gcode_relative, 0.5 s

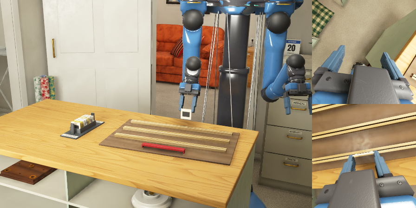R 421 -152 105, 44 -1 -90, -1 -100 0, 49. L 411 344 147, 45 17 -88, 36 -93 0, 94. Base. Camera 1998 205 629, -91 -29 -30, -31 95 1

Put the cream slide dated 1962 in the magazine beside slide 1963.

T1 G91 G1 X19.9 Y-109.5 Z9.4 A1.5 B-0.1 C-0.9 S44.3
